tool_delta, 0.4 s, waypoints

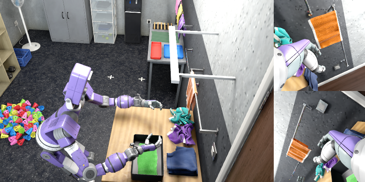R 160 1370 1083, 43 -13 90, 90 -1 -43, 46, tips 15 16 124, 21 77 126, 4 78 125, -12 78 121. L 192 1383 1389, 32 -26 -91, -94 1 -33, 46, tips 15 -16 124, 21 -77 125, 4 -77 125, -12 -78 122. Base. Camera 2391, 1 66 75, 100 -2 0

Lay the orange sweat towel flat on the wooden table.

R501499504499505501499t500500501i500500500m500500500r500500500 L502496495501505499501t500500500m500500500r500500500
